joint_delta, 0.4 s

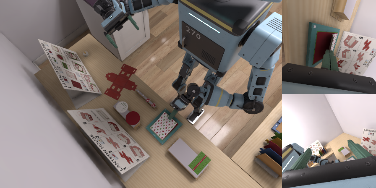R joints 49 48 -8 117 -60 62 -11, 403 -183 1308, 19 98 -7, 92 -21 -33, 110. L joints 19 26 -57 114 -29 -70 -22, 415 115 852, 85 1 -53, 53 0 85, 0. Torso joints 514. Camera 705 331 1974, -22 -36 -91, -73 68 -10

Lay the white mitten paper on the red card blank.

L495498498484490514511500
